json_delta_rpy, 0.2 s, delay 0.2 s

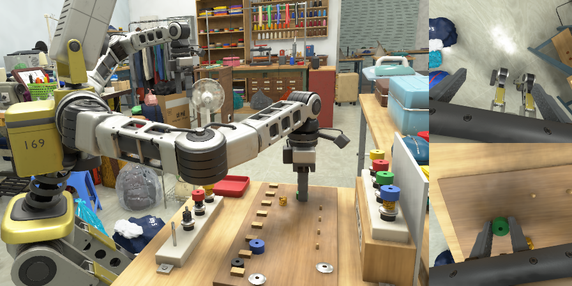R 498 -376 24, 0 0 -100, -55 -84 0, 27. L 404 199 212, 0 0 -100, 0 -100 0, 110. Base. Camera 32 -1014 377, 35 89 -27, 92 -38 -6

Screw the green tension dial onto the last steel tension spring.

{"right": {"position": {"x": -2.3, "y": 0.3, "z": 18.8}, "grip": 0.00}}
